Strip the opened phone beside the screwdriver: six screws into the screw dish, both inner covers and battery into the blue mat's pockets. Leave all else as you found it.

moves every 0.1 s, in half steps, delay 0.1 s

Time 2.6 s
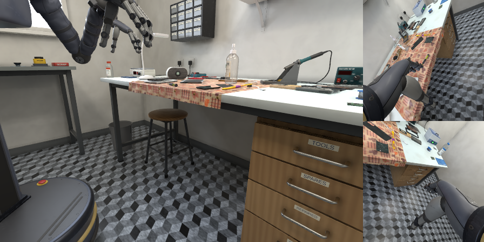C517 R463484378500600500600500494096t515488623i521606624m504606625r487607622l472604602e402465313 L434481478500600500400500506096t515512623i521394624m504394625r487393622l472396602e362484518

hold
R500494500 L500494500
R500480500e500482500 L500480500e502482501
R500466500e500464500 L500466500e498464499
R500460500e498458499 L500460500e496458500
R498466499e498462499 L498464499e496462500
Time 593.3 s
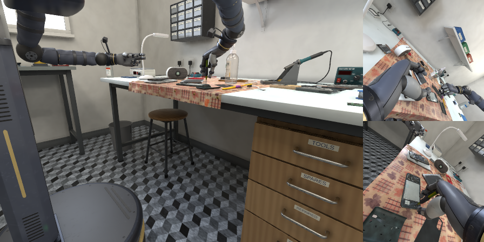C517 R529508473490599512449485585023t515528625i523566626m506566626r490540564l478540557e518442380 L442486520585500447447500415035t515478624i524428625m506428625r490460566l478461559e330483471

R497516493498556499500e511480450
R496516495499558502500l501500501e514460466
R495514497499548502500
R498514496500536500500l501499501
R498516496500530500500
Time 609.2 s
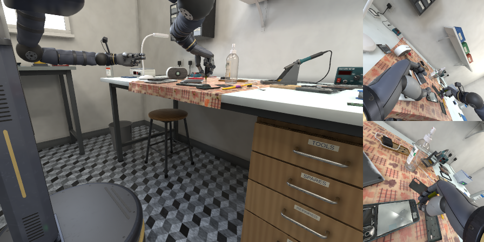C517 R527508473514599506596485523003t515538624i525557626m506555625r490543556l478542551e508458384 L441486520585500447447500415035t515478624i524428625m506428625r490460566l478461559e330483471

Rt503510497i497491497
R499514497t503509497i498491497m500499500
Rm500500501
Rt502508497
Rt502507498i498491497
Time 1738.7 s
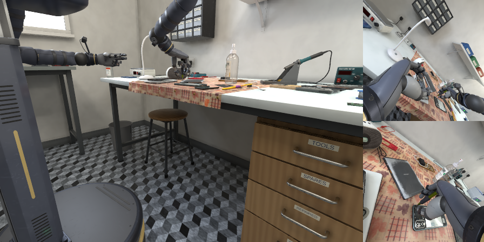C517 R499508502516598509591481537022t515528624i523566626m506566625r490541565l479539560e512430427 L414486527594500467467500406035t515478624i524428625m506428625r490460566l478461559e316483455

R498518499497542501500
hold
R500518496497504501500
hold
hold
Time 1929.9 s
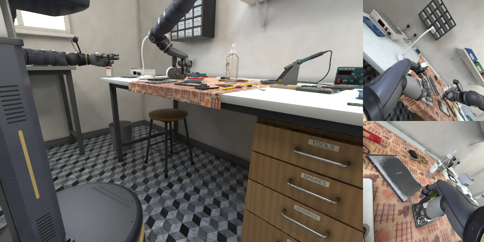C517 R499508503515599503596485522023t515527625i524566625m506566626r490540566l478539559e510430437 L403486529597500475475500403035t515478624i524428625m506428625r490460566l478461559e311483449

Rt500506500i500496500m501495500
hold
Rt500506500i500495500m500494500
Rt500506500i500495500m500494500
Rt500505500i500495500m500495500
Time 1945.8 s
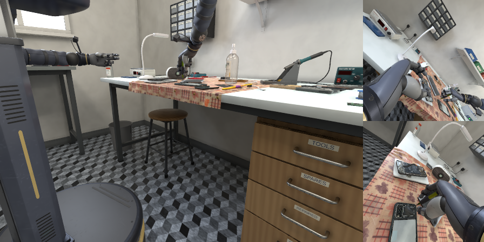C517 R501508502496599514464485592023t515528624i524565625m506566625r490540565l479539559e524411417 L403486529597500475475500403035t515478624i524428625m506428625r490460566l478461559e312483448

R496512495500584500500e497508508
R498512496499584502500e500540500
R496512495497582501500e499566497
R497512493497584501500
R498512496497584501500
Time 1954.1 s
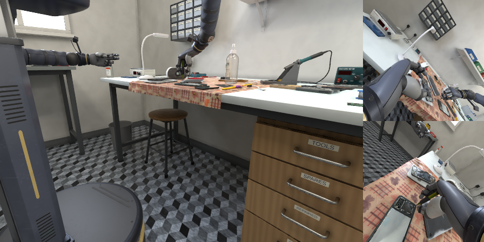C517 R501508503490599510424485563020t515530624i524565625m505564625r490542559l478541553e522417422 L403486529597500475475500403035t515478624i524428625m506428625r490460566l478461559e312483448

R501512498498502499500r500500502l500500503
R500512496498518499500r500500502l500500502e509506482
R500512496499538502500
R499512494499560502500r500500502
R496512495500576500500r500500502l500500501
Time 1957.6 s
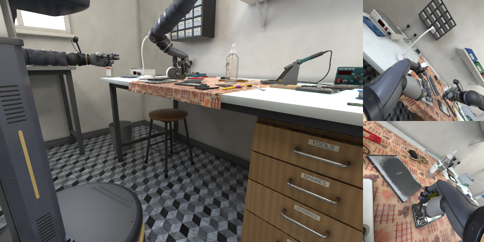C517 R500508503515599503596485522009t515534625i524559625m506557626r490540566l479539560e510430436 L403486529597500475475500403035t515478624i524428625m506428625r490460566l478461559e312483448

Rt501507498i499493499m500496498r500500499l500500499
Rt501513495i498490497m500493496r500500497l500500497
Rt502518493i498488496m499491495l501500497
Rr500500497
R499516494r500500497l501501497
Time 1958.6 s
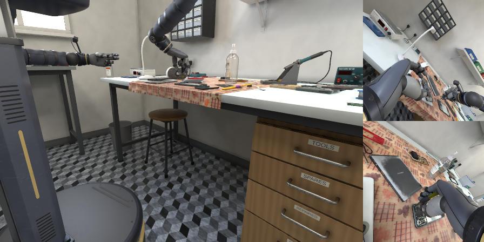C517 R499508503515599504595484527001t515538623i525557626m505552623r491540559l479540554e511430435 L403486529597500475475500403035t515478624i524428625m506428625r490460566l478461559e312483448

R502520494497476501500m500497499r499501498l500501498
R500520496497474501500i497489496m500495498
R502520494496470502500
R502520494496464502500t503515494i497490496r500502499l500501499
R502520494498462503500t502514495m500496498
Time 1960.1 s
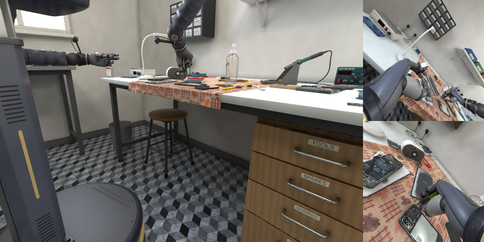C517 R500508502506599514529485594001t515538624i524557626m505551623r490543555l478541551e525418416 L403486529597500475475500403035t515478624i524428625m506428625r490460566l478461559e312483448

R503520495497460501500t501506498i499494498e506500483
R502520494499460502500t501507498e502488497
R502520494499460502500t501511496i498492497m500498499r500501500e500482504
R502520497496458502500t501512496i497491497m500497499e496486514
R502520497496458502500
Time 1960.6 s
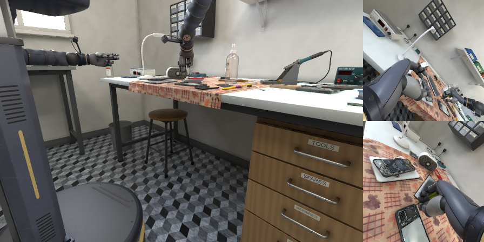C517 R501508502500599516492484598001t515538623i525557626m506552623r490543556l478541551e526415413 L403486529597500475475500403035t515478624i524428625m506428625r490460566l478461559e312483448

R502520497497460501500
R502520497497460501500
R502520497497460501500
R502520497497460501500t501510497m500499499
R502520497497462501500i499492497e490512522
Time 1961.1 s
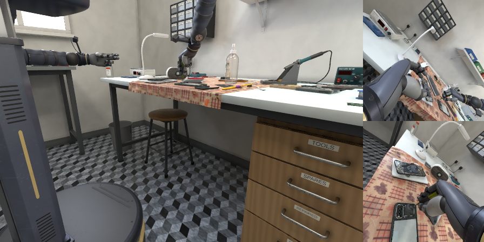C517 R501508502495599515456484589001t515538623i524557626m506551623r490543556l478541551e524409419 L403486529597500475475500403035t515478624i524428625m506428625r490460566l478461559e312484448

R500520496497464501500t501509497e493520519
R500520496497466501500m500499500e493526515 Le500498500
R500520496497470501500i498493498e494528510
R500520496496476500500e495528508
R499520497496478500500e495530504
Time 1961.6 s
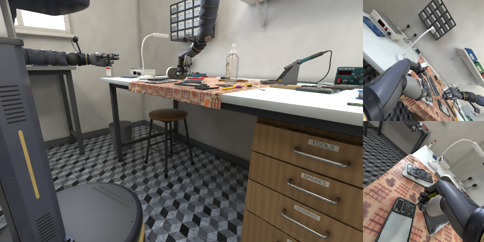C517 R501508502491599512432485571001t514538624i525557626m506552624r490543556l478541551e522412423 L403486529597500475475500403035t515478624i524428625m506428625r490460566l478461559e312483448

R500520496497482501500
R500520496497486501500t501508498
Ri498494498m500499500
Rt501507498
Rt501506498m500501500
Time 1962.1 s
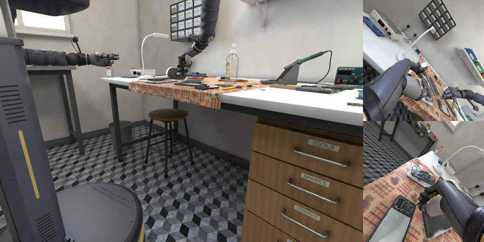C517 R501508503490599511424485563002t514537624i525557626m506551624r490543556l478541551e521416424 L403486529597500475475500403035t515478624i524428625m506428625r490460566l478461559e312483448

Rt501505498i499495498r499500501l500500501
Rt501504499r500499502
Rt501506498l501500502
Rt502510497i498493498m500498500l501500501
Rt502513496i497492498m500497499r500500499
Ri497492497l500500499
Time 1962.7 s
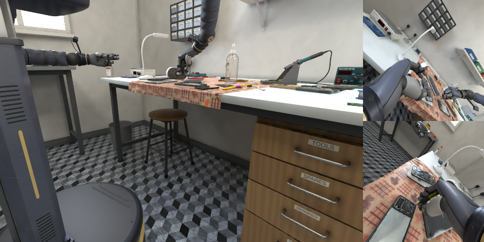C517 R501508503490599511424485563002t514537624i525556626m506552624r490542558l479541552e521416424 L403486529597500475475500403035t515478624i524428625m506428625r490460566l478461559e312483448

R500516496t502512496
R499512497t502509497i498493497m500499499r499501499e502510494
Rt502507498i499493498m500499500
R499512497t501506498i499495498
Rt500502499i499498499m500499500r501500500
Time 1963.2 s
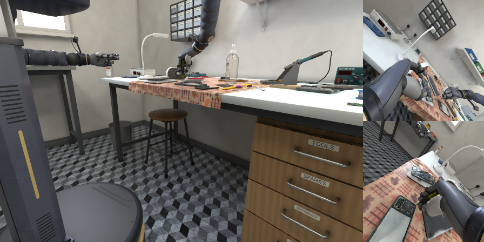C517 R501508503490599510424486563001t514538624i524557626m506551623r490543556l478541551e521416423 L403486529597500475475500403035t515478624i524428625m506428625r490460566l478461559e312483448

Rt500499500i499501500m500501500r501499500
Rt500498500i500502500m500502500
Rt500498500i500503500m500504500
Rt500496500i500504500m500505500
Rt500492500i499508499m500513501r500499502l500499503
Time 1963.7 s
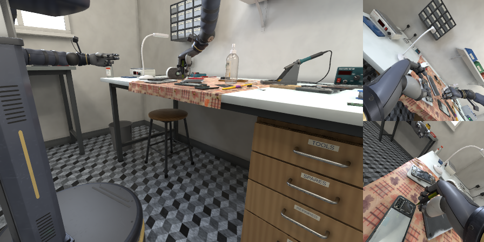C517 R501508503490599510423486563006t514535624i525559626m505552623r491542556l478541551e521416423 L403486529597500475475500403035t515478624i524428625m506428625r490460566l478461559e312483448

Rt501494500m501515501r500498506
Ri500504500m501511502r499500505l501497504
Rm501503501r499499503l501499505
R502512497500502500500i500499500r500500502
R502512497500516500500m500498500r500500502e508504484
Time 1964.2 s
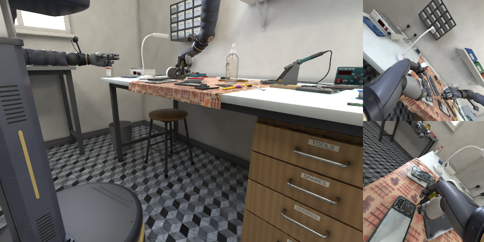C517 R501508503489599510423485563024t515528624i524567626m506568625r490541562l479539556e521416423 L403486529597500475475500403035t515478624i524428625m506428625r490460566l478461559e312483448

R500512496498536499500t500500501r500500502l500500502e515498469
R499512494498558499500r500500502
R498512496500574500500r500500502
R496512495499582502500r500500502
R496512495499584502500
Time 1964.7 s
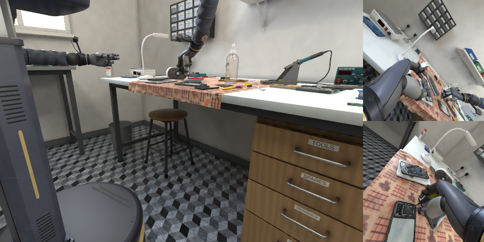C517 R501508503494599514455485588023t515528625i524566625m506566625r490541565l479539559e525412417 L403486529597500475475500403035t515478624i524428625m506428625r490460566l478461559e312483448

R497512498500584500500e496506509
R497512498498582499500e500540500
R497512493496582500500e499564497
R498512492497584501500e488560518
R498512496498584499500e474548545
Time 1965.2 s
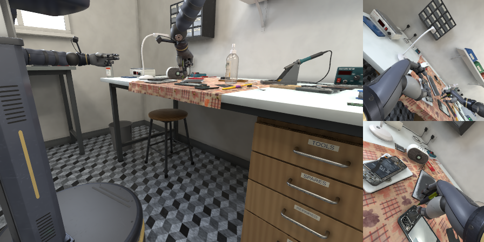C517 R500508503505599514530485594023t515528625i524566625m506566625r490541566l479539560e524416418 L403486529597500475475500403035t515478624i524428625m506428625r490460566l478461559e312483448

R496512500498582499500e464538560
R496512500497584501500e456538564
R497512501497582501500e453536562
R498512499497568501500
R498512499497552501500
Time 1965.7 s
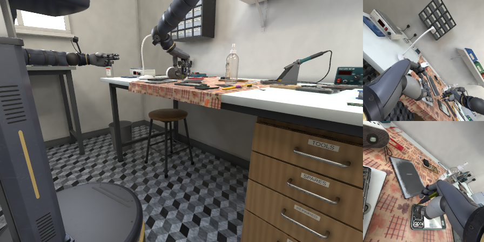C517 R500508503513599507588485545023t515528625i524566625m506566625r490541566l479539560e515425432 L403486529597500475475500403035t515478624i524428625m506428625r490460566l478461559e312483448

R499512497497532501500
hold
hold
hold
hold
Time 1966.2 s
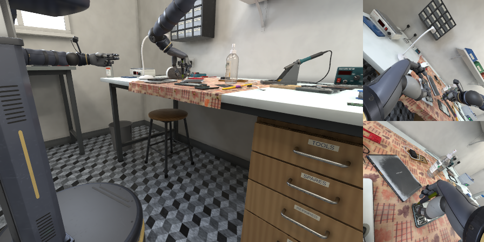C517 R499508503514599503597485522023t515528625i524566625m506566625r490541566l479539560e510429437 L403486529597500475475500403035t515478624i524428625m506428625r490460566l478461559e312483448

hold
hold
hold
hold
hold
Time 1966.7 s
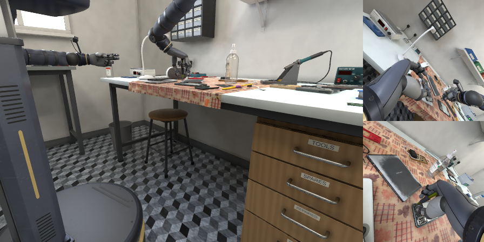C517 R499508503514599503597485522023t515528625i524566625m506566625r490541566l479539560e510429437 L403486529597500475475500403035t515478624i524428625m506428625r490460566l478461559e312483448

hold
hold
hold
hold
hold
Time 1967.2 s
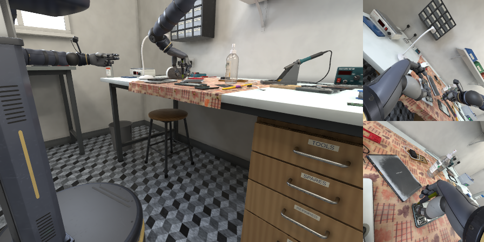C517 R499508503514599503597485522023t515528625i524566625m506566625r490541566l479539560e510429437 L403486529597500475475500403035t515478624i524428625m506428625r490460566l478461559e312483448

R500512500
R502512501t500505500i500496500m500496500
Rt500506500m500495500
Rt500506500i500495500m500495500
Rt500506500i500495500m500495500
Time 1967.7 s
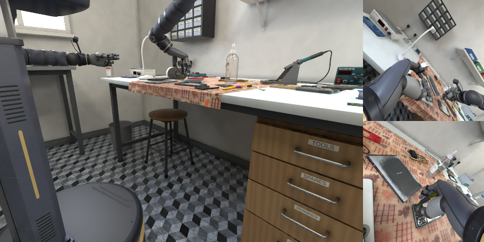C517 R500508503514599503597485522016t515532625i524563625m506563625r490541566l479539560e510429437 L403486529597500475475500403035t515478624i524428625m506428625r490460566l478461559e312483448

Ri500495500m500495500
Rt500502499i500497500m500498500
Rt501508497i499497498m500498498r500500499l500500499
Rt502515494i498494497m499495497r500500497l501500497
Rt502519493i498492497m499492496
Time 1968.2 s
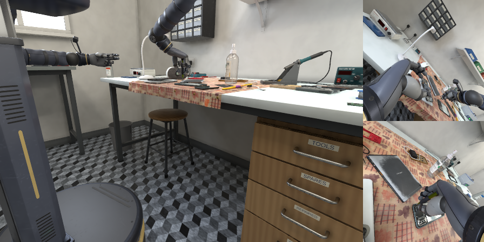C517 R500508503514599503597485522007t515536624i524559625m506558625r490541566l479539559e510429437 L403486529597500475475500403035t515478624i524428625m506428625r490460566l478461559e312483448

R500516496t502518493r500500497
R502520494i499491497m500495498r500500497l501500497
R503520492499494502500t502518493i498490496
R503520492497490501500r500500497
R503518495497486501500t501518493m500496498r500500497l500500498
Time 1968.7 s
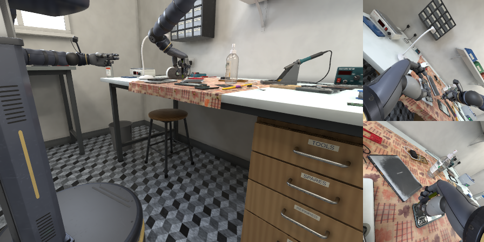C517 R499508503514599504596485523003t515539624i524558625m506555624r490540561l479539555e511429436 L403486529597500475475500403035t515478624i524428625m506428625r490460566l478461559e312483448

R503518495497480501500
R503520492497476501500e511494486
R503520492497474501500r500501498l500501499e515488484
R504518493497470501500
R504518493497466501500
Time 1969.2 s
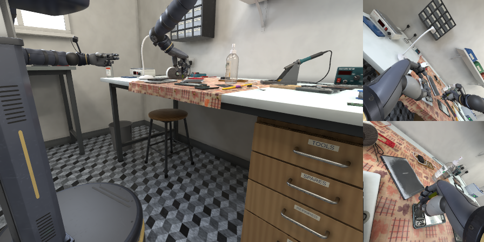C517 R499508503514599506590485541003t515539624i523559625m506555624r490540558l479540553e514426433 L403486529597500475475500403035t515478624i524428625m506428625r490460566l478461559e312483448

R504520493496462502500t501517493i498489496r499501499l500501499
R504518493496460502500
R504518493497460501500e519490470
R504520493497460501500m500496499r500501499l500501499e517486473
R506520494497460501500
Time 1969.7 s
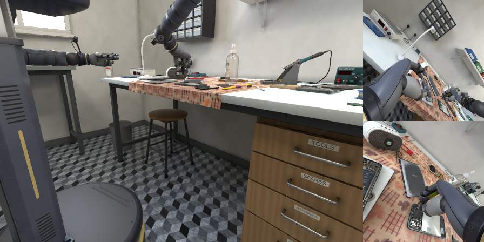C517 R499508502511599510570485570003t515539624i524559625m506555624r490542557l478541551e520423425 L403486529597500475475500403035t515478624i524428625m506428625r490460566l478461559e312483448

R506518494497460501500
R506520494497460501500
R506520494499462502500
R506520494497462501500e513506468
R505520496497460501500
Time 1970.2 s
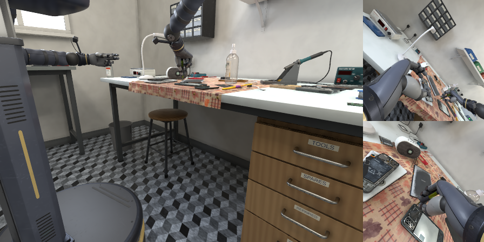C517 R500508502507599514539484591003t515539624i523558625m506555624r490542556l478542551e524419417 L403486529597500475475500403035t515478624i524428625m506428625r490460566l478461559e312483448

R505520496497460501500
R505520496497460501500
R505520496497460501500
R505520496497460501500
R505520496497460501500
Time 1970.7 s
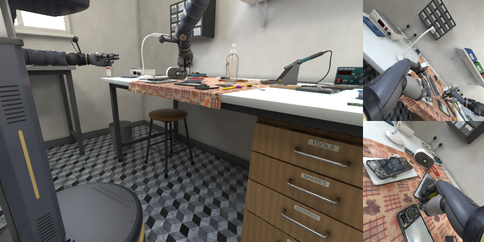C517 R500508502502599515503485599003t515539624i523558625m506555624r490542556l478542551e526416413 L403486529597500475475500403035t515478624i524428625m506428625r490460566l478461559e312483448

R507520497497460501500
R506518499497460501500
R504520498497460501500
R504520498497460501500
R504518498497460501500t502518493i499491497m500495497r500501500e493510519
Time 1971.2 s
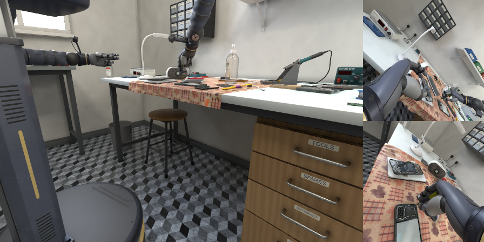C517 R501508502496599515466485593003t515539624i523558625m506555624r490542556l478542551e524410417 L403486529597500475475500403035t515478624i524428625m506428625r490460566l478461559e312483448

R504518498497462501500
R503518499497464501500
R501520498497468501500e494528513 Le501500498
R501520498498470499500e496534507
R501518498498474499500e496532507
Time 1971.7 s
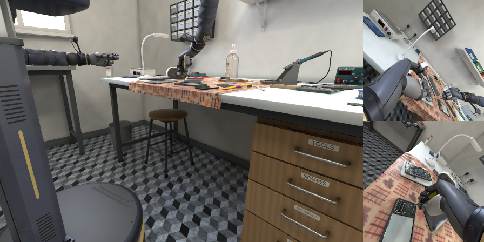C517 R501508502492599512437485576002t516539624i524558625m506554623r490543556l478542551e522412422 L403486529597500475475500403035t515478624i524428625m506428625r490460566l478461559e312483448

R499520497497478501500e496534507
R499520497499482502500
R499518497499486502500
hold
hold
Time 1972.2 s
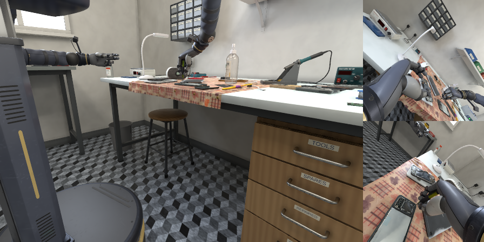C517 R502508502489599511424485563002t517539624i525558625m506553623r490543556l478542551e522417423 L403486529597500475475500403035t515478624i524428625m506428625r490460566l478461559e312483448

hold
R497514498e500514500
R498512499e500512496
R498512499e499508497
R498510499498500499500t501513495i498493498m500497499e499504502
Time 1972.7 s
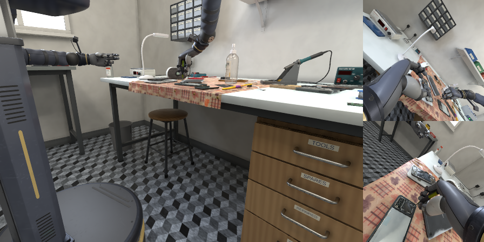C517 R501508502489599510424485563001t516540624i525558625m506553623r490543556l478542551e522418422 L403486529597500475475500403035t515478624i524428625m506428625r490460566l478461559e312483448

Rt500504498i499498499m500499499e499506502
Rt500499500i500501500m500501500
Rt500498500i500502500m500502500
Rt500497500i500503500m500504500
Rt500496500i500504500m500505500
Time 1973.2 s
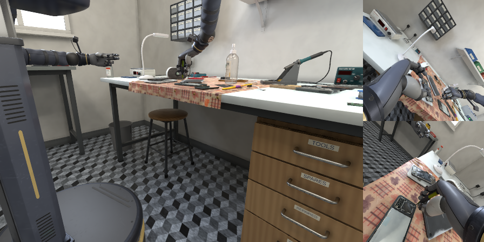C517 R501508503490599510424486563005t516537624i525560626m506554623r490543556l478542551e522418422 L403486529597500475475500403035t515478624i524428625m506428625r490460566l478461559e312483448

Rt500492501i500506500m500510502r500498503l500498504
Rt499493500i499504500m501511502r500497504l500499503
Rt499495500m501507502r500499505l501498506
Rm500502501r500499503
R501510498500502500500m500499500l500500503
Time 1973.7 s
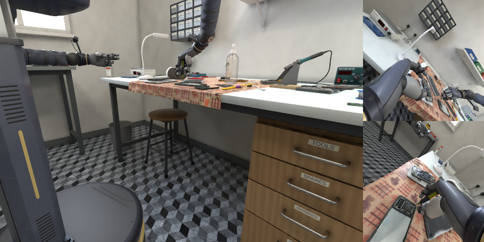C517 R501508503489599510424485563022t515529624i524566625m506566625r490541560l478540554e522418422 L403486529597500475475500403035t515478624i524428625m506428625r490460566l478461559e312483448

R502510497500518500500m500499500r500500502l500500502
R500510496498538499500r500500502l500500502
R499510494498560499500r500500502
R496510495500576500500r500500502
R496510495499582502500r500500502l501500501
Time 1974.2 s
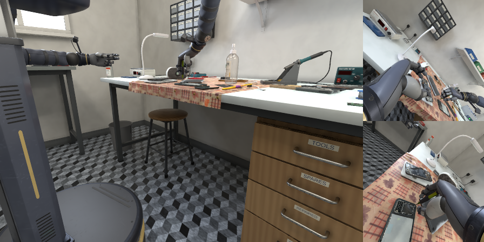C517 R501508503493599513443485581023t515528624i524566625m506566625r490540563l478539559e524414418 L403486529597500475475500403035t515478624i524428625m506428625r490460566l478461559e312483448

R497510498499582502500r500500502
R497510498500582500500e494504513
R496510495498584499500e500538500
R497510493498584499500e499566497
R499510494497582501500e489568514
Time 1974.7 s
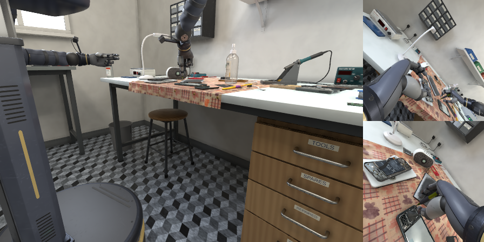C517 R500508503503599515517484597022t515528624i524566625m506566625r490540566l479539560e524412418 L403486529597500475475500403035t515478624i524428625m506428625r490460566l478461559e312483448

R498510496497584501500e474548545
R496512500497584501500
R494510501498582499500
R497510501498580499500e451540561
R498510499497568501500e454532553
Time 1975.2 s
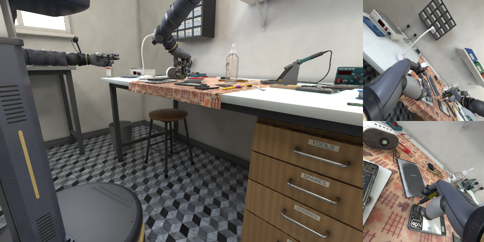C517 R500508503512599509581485557022t515528624i524566625m506566625r490540566l479539560e518425428 L403486529597500475475500403035t515478624i524428625m506428625r490460566l478461559e312483448

R498510499497550501500e463526538
R498510499497528501500e479516522
hold
hold
hold
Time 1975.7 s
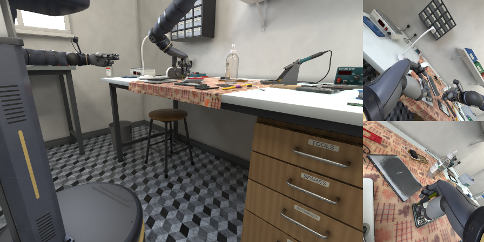C517 R499508503514599503596485522022t515528624i524566625m506566625r490540566l479539560e510429436 L403486529597500475475500403035t515478624i524428625m506428625r490460566l478461559e312483448

hold
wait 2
Rt500504500i500495500m500495500
hold
Ri500495500m500495500
Rt500503500i500495500m500495500
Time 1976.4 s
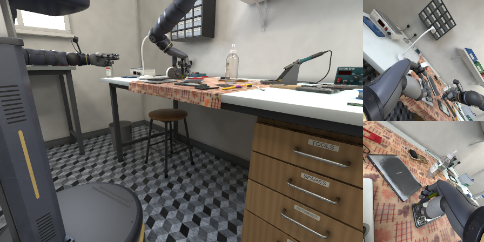C517 R499508503514599503596485522015t515532624i524562625m506561625r490540566l479539560e510429436 L403486529597500475475500403035t515478624i524428625m506428625r490460566l478461559e312483448

Rt500503500i500495500m500495500
Rt500503500i500495500m500496500
Rt500503501i500499500
Rt500504500
Rt500505498i499495498m500497498l500500499
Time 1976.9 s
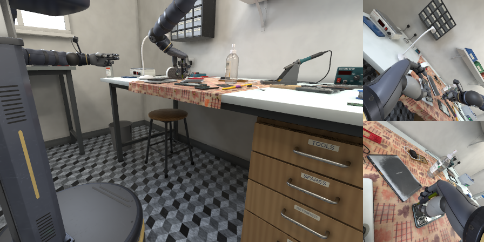C517 R499508503514599503596485522007t515535625i524559626m506556625r490540566l479539560e510429436 L403486529597500475475500403035t515478624i524428625m506428625r490460566l478461559e312483448

Rt501510496i498491497m500494497r500500497l500500497
Rt501513495i498489497m499493497
Rt502514495i498490497r500500497
R499508497t502515495i498489496m499495498r500500497l501500498
R498504496i497488496l501501498
R499500497r500500497l501501498
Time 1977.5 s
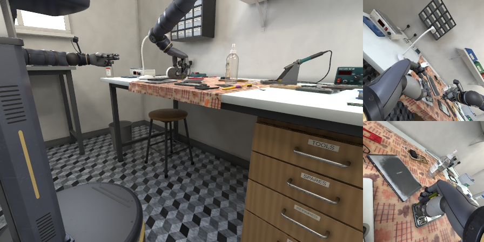C517 R499508503514599503596485522001t515537624i525557626m505551623r490540562l479540556e510429436 L403486529597500475475500403035t515478624i524428625m506428625r490460566l478461559e312483448

R498496499i497489496m501499500r500500497l500500498
R498494499t502511496i498490496m501501501l500500498
R500494500t502509497m501502501r500501497l500500498
Rt501506498i498492497m500503501l500501498
Rt501505499m500503502
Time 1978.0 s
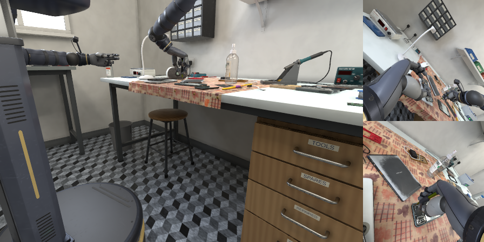C517 R499507502514599502596486522002t515538624i525557626m506551624r491541558l479540553e511429436 L403486529597500475475500403035t515478624i524428625m506428625r490460566l478461559e312483448

Rt501505499i498493498r499502499
Rr499501500
Rt501505498
Rt501503499i499494498r500500502l500500501
Rt501502499r500500503l500499502
Ri499495498m500501500r500499503l500499503
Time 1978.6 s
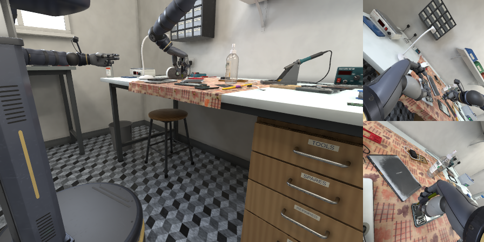C517 R499507502514599502596486522004t515536624i524557626m506553625r490542557l478541552e511429436 L403486529597500475475500403035t515478624i524428625m506428625r490460566l478461559e312483448

Rr500499503l501499503
Rt502505499
Rt502508498i498494498m500498499l501500500
Rt503511496i498492497m500496498r500501498l500501498
Rt502508498i498493498m500498499
